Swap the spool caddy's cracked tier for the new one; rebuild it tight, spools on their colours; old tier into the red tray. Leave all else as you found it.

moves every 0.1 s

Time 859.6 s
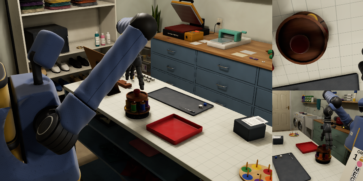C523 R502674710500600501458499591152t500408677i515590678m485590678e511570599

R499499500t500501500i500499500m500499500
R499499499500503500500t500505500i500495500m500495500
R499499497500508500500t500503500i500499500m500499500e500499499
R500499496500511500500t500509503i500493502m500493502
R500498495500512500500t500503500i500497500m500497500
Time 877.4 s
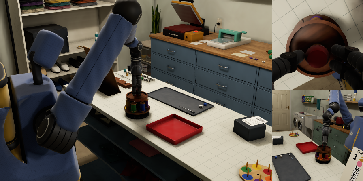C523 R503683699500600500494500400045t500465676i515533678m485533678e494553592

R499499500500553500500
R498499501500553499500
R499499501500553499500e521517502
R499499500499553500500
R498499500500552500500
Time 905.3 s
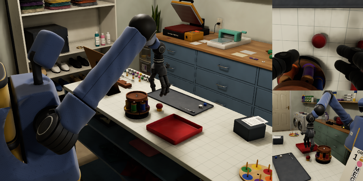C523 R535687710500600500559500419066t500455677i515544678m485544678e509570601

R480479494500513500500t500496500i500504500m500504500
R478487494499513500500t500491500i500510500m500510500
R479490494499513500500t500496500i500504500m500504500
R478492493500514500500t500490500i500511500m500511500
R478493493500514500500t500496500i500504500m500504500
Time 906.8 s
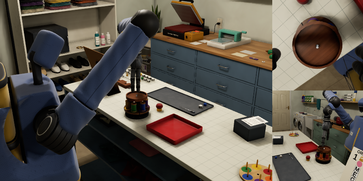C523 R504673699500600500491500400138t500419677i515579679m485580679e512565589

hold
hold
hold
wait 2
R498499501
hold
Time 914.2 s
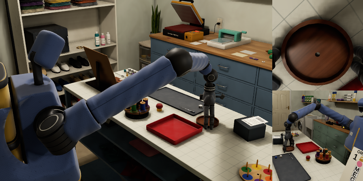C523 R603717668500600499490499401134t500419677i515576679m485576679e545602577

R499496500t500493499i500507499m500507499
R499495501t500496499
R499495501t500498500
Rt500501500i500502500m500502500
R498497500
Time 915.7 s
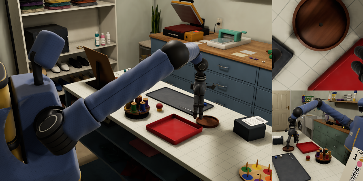C523 R588703673500600499479499402128t500423677i515574678m485574678e541593575

R456488515499509501500t500506501i500496501m500496501
R456488514499509501500t500503500i500494500m500494500
R456488515500509501500t500509500i500489500m500489500e492490507
R456488515500510501500t500508499i500490499m500490499e491489508
R456487515499509501500t500508500i500489500m500489500e489488510
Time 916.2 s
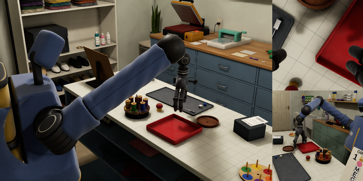C523 R565697680499600498462498408108t500433677i515564678m485564678e537588577

R456488514499509501500t500506500i500489500m500488500e489490511
R456488515499509500500t500506500i500488500m500488500e488489511
R456489514500509501500t500507500i500490500m500490500e489491511
R457488515500509501500t500508500i500493500m500493500e489492511
R457488514500510501500t500508500i500495500m500495500e484487513
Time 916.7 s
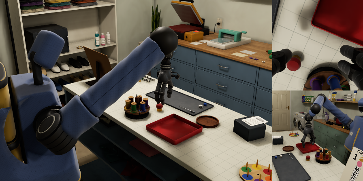C523 R542691688498600498447497416083t500443677i515549678m485549678e530581582

R456488514499510501500t500509500i500492500m500492500e483487514
R456487515499509500500t500509500i500489500m500490500e488493514
R456489515500509501500t500511500i500492500e492498514
R457489515500509501500t500512500i500490500m500490500e492499514
R457488514499509501500t500512500i500492500m500492500e487495515
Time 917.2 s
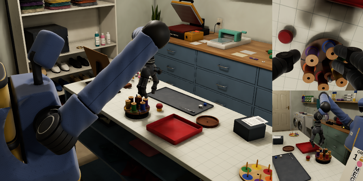C523 R518685695497600497433496426054t500459677i515536678m485536678e523575588

R457488514499509500500t500512500e486493515
R460490513500508500500t500507500i500495500m500495500e489497514
R472498509500506501500t500506500i500495500m500495500e496503511
R485505505t500504500i500495500m500495500e501507508
R494504503500501501500t500505498i500497499m500497499
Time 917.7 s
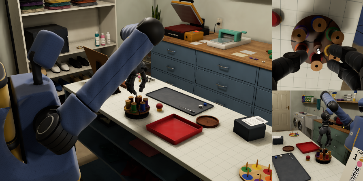C523 R504684700496600497425495434035t500471677i515528678m485528678e518574594

R497501501t500511497i500492498m500492498
Rt500501500i500499500m500499500
Rt500497501
R499501500m500502501
R500511500
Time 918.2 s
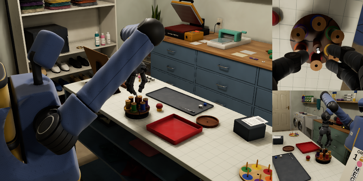C523 R503685700496600497425495434031t500472676i515526678m485526678e518575595

R500521499
R499525499
R499523500
R499513501
R498504500
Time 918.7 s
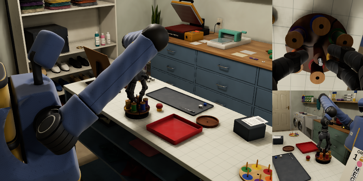C523 R504695700496600497425495434032t500472676i515526678m485526678e522581597

hold
Rt500503500i500496500m500496500
Rt500511500i500488500m500488500
Rt500511500m500488500
Rt500501500i500499500m500499500
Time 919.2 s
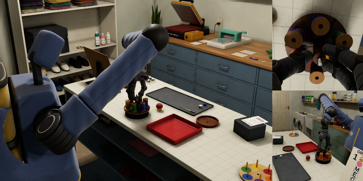C523 R504695700496600497425495434013t500481677i515517678m485516678e523581596

Rt500503499i500497499m500497499
Rt500507497i500494498m500495498
Rt500512496i500490497m500490497
Rt500509497i500493498m500494498
Ri500493498
Rt500506498i500494498m500498500
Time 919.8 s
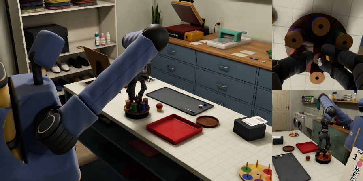C523 R504695700496600497425495434009t500483676i515516678m485513677e523581596

hold
R499496500
R499484500m500498499
R498469501
R498456500e483477495
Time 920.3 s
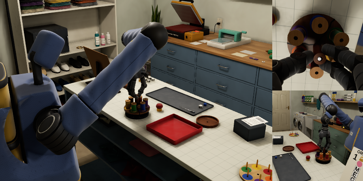C523 R504689700496600497425495434010t500483676i515516678m485513677e521578595

R499449500e477471494
R499447501e467463493
R500451502t500508498i500493498m500497499e466466496
R503462507e474479503
R508477514500501500500
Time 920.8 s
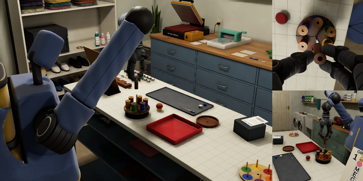C523 R504664701496600497425495434009t500483676i515517678m485514677e506561592

R514495525t500508497i500491497m500496499
R520507535t500507497
R523513541500501500500
R524515542500502499500t500508496m500495498
R522521540t500509496i500490496
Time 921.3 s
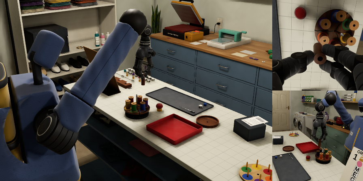C523 R516666719495600496424494436009t500483676i515517678m485514678e499568610

R520528536t500510496m500494498
R515538525501501499500i500489496
R509546514
R504550505
R500550501
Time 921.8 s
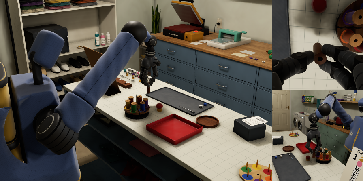C523 R523688731495600496423494437009t500483676i515516678m485513677e502584624

R499542499
R499531499
R498517499
Rt500507498i500492497m500497499
hold
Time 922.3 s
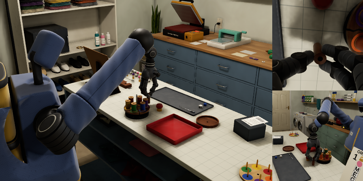C523 R522702731496600497423495437009t500483676i515516678m485513677e508591624

hold
hold
hold
R500499499
R501498498
hold
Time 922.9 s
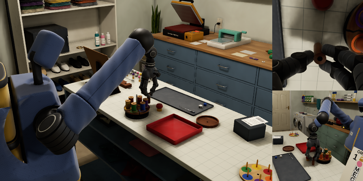C523 R523702731496600497423495437009t500483676i515516678m485513677e508591624

hold
R499499500
hold
R499502500
R498506500
R498508500
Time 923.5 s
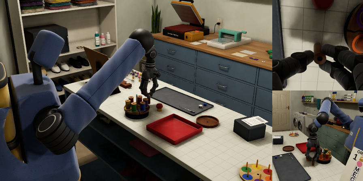C523 R523704731496600497423495437009t500483676i515516678m485513677e509592624

R499508500
R499505499t500504499i500496499m500499500
Rt500499500i500499500m500499500
Rt500498500i500502500m500501500
Rt500497500i500503500m500503500
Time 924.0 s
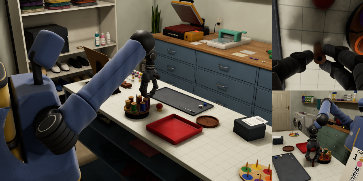C523 R523706731496600497423495437012t500481677i515517678m485514678e510593624

Rt500497500i500504500m500505500
R499499500t500493500i500508500m500510500
R499499500t500492500i500508500m500511500
hold
hold
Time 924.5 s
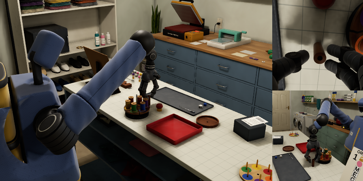C523 R523706731496600497423495437031t500473677i515526678m485525678e510593625

hold
Rt500499500
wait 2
R499484499
R499470499t500496500i500504500m500504500
R497467496500500499500m500505500
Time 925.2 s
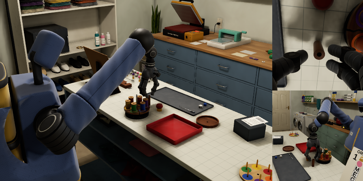C523 R523700731496600497423495437035t500470677i515528678m485528678e508590624

R494473492m500504500
R492481489t500494500i500507500m500507500
R492487488500499500500t500496500i500504500m500504500
R493491487t500490500i500510500m500510500
R492491487t500497500i500503500m500503500
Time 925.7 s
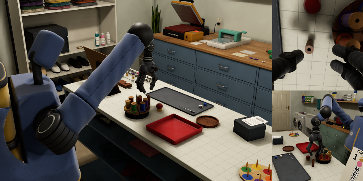C523 R519691726497600497423496436052t500462677i515536679m485536678e508583618

R491490488t500490500i500510500m500510500
R491490488500500499500t500497500i500503500m500503500
R491490487t500489500i500511500m500511500
R492490487t500497500i500503500m500503500
R492491488500499500500t500490500i500510500m500510500
